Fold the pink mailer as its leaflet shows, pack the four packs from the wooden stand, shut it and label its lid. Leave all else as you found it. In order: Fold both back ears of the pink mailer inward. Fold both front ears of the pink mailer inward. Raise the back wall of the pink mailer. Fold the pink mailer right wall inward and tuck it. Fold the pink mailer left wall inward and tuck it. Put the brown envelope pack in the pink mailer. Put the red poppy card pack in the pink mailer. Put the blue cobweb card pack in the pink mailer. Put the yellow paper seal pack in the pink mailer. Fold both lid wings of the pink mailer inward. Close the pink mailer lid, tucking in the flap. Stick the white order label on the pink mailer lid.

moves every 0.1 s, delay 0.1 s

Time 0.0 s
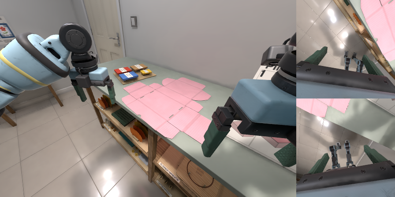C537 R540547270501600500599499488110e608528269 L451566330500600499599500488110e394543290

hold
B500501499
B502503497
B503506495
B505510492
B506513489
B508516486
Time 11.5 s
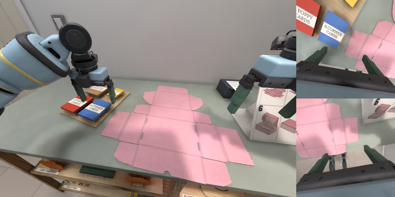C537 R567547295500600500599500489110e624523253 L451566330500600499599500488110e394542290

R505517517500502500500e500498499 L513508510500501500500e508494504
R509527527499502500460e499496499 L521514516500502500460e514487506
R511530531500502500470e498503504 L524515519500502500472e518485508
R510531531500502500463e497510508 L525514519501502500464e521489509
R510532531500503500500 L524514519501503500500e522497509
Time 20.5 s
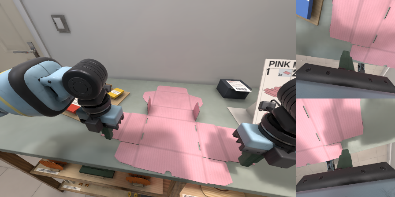C537 R566581280500600500598500479000e633533243 L467582301500600500598500480000e392541289

R503536498500499500500e503513497 L503536498500499500500e501514500
R502533499499499499500 L503532498500499501500
R500517500500499498500 L502517499501500502500
R499509500500500498500 L501509500501500502500
R498507500500500498500 L501507500
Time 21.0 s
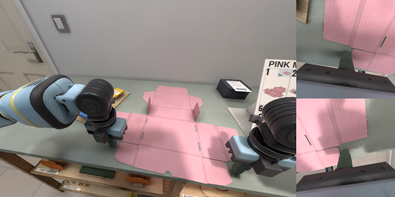C537 R566593280502600499598498480000e633537243 L468594300498600500598502480000e393546290

R496505501 L504505499500500501500
R494502502 L507504498
R492502502 L510504498
R491501502 L511504498
R494499502 L509501498
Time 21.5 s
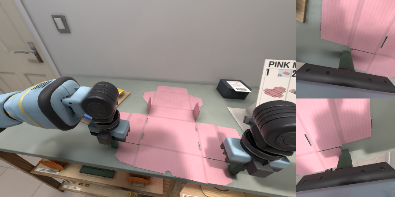C537 R564595280504600499598496480000e632538247 L470595300496600501598504480000e396547292

R496495501 L507497498
R495489501 L507492498
R493485501 L507486498
R491484502 L509484497
R489484502 L511483497
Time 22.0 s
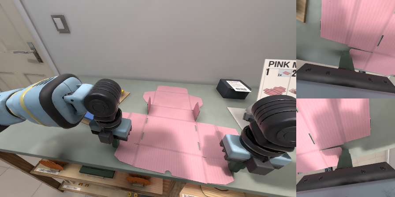C537 R563591280505600499598495480000e630536248 L471592300495600501598505481000e398545293

R487485502 L513485497
R486487503 L515487497
R489493502 L512493497
hold
hold
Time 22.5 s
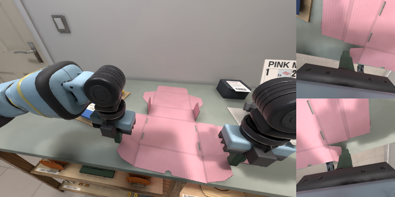C537 R560583281505600499598495480000e628532252 L474584299495600501598505481000e402541295

L505504499
R497504500500500503500 L504504499
R505505499501500507500e512503483 L496505501499501493500
R515508497502499512500 L487508503497501488500
R518515496503500513500 L484515503497500486500
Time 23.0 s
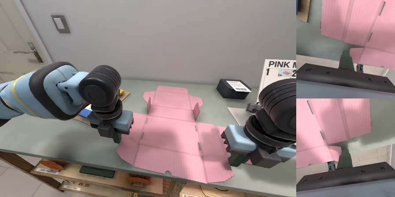C537 R561584281499600500598501480000e629532248 L473585299501600500598499480000e399542293

R514522497503500512500 L487522502497500487500
R507522499502500511500 L494522501498500488500
R500516501502500511500 L501516501498500488500e481511485
R493509502503500512500 L507509499497500488500
R488502502503500513500 L511502497497500487500
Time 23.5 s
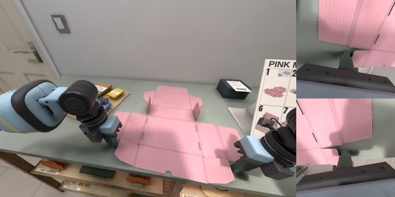C537 R565593280476597505595524480000e639541231 L469594300524597495595475481000e384551283

R487493502503500514500 L515493497497500486500
R487485503503500514500 L514486497497500487500
R484482503502500512500 L517482496498500488500
R480483504502500510500 L520483495498500490500
R478484505501500506500 L522484496498500494500
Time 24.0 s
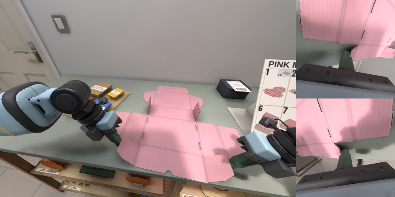C537 R557587282454589509587546482000e641543226 L477588299546589491587454483000e380554280

R476485505 L524485495
R474489505500500501500e491492525 L526489494
R472493506e489492526 L528494494e523495517
R471499506e486495529 L529500494
R471506506 L528507495
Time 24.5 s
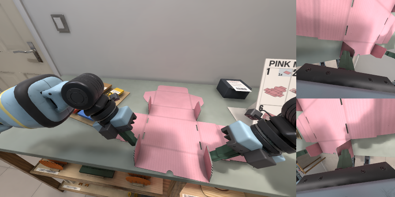C537 R544581284451587510585550482000e637540237 L491582296548587490585450483000e389553287

R475515506 L525515495
R479518505 L521518496
R485518503 L515517497
R491515501 L509515498
R496511501 L505511499
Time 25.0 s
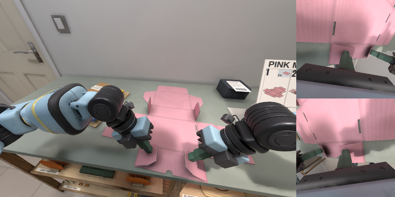C537 R532590287451587509585550482000e630542249 L502590294548587490585450483000e399556292

R498508500 L502508500
L501505500
hold
L501505500500500500500
hold
R499503500
hold
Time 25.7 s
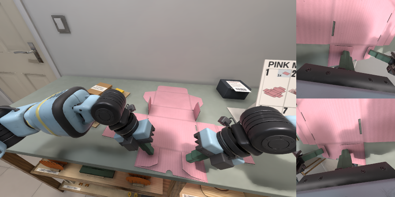C537 R532592287451587510585550482000e629544250 L502592294549587490585450483000e400558293

hold
R502477502499500497514e498484503 L495477501500500503500
R504454505498500494528e493471508 L488451501501500507500
R504453512498500490500 L479447498503500513500
R503468518497500486536 L472462492504500519500e509457504
R501481524496500484500 L475482482504500521500e511462503
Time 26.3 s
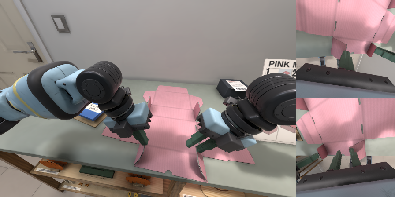C537 R533576291461592508590540481035e626534254 L496575293536593493591463482000e402546295

R499492526496500484534 L480498472504500521500
R496505527497500484500 L484506466504500520500
R494515528497500485534 L485506467504500519500
R493519529498500485500 L490503480502500512500
R493520528498500486500
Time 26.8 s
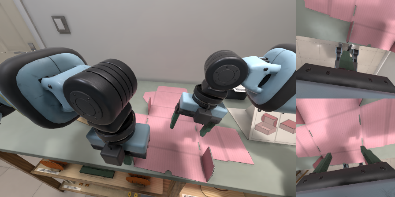C537 R532577305490599501597510480097e608526269 L486575278501600500598499480000e411532297

R495513517499500492500
R498504506500500497500
R501500500
hold
hold
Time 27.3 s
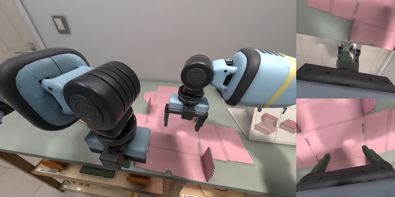C537 R530582311500600500598500480100e598527275 L486575278500600500598500481000e413531297

hold
R501511501 L501513501
R502522501 L503527502
R502527502e502510501 L503532503
R502525502 L503529503e501515502
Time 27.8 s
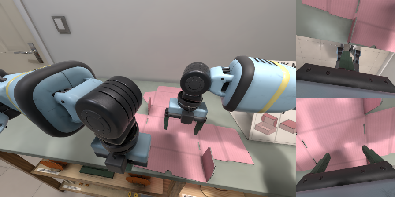C537 R530588312500600500598500480100e599529276 L487582278500600499598500481000e413535298

R501521501 L502518503
R500517500 L501506505
R500516500 L501501505
R500518500 L501500506
R500520500 L502500508
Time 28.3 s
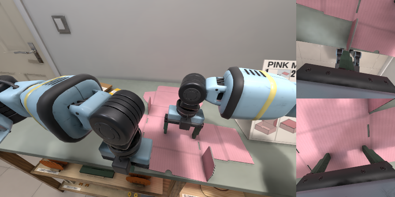C537 R531595313500600500598500480100e599532277 L488588281500600500598500481000e413539299

L502500510
L502497510
L502494511
L502490513
L503488515
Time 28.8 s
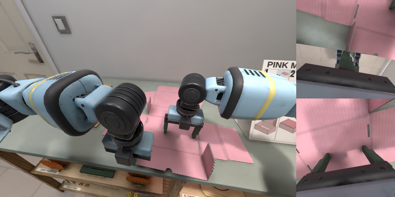C537 R531595313500600501598500479100e599532277 L488586284500600499598500480000e413539299

L503488517
R500502503500500500500 L500504500500500500500
L499510495500500500500
R500502501 L499505498
hold
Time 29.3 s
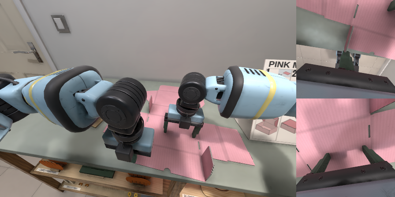C537 R531594313500600500598500479100e598532276 L489585285500600498598500480000e413538298

hold
R500505500 L499503499501501500500
R500508500499501500500 L497506498501502500500
R500511500 L496507498501502500500
R500513500499502501500 L497507499501502500500
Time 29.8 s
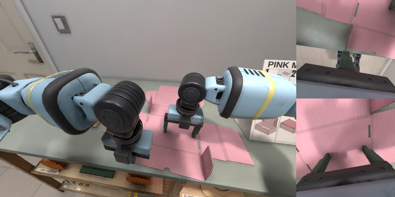C537 R531594313500600500598500479100e598532277 L488587284500600499598500478000e413538299

R500514500 L498505499
hold
hold
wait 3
L501501503
hold
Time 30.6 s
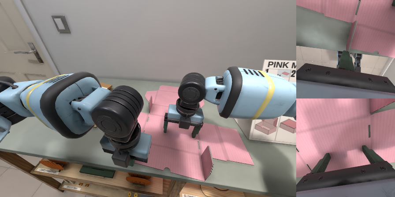C537 R531594313500600500598500479100e598533277 L487588284500600500597500477000e412539298

hold
L500500502
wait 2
R500515500 L501501504
R500517500 L501500506
L502497508
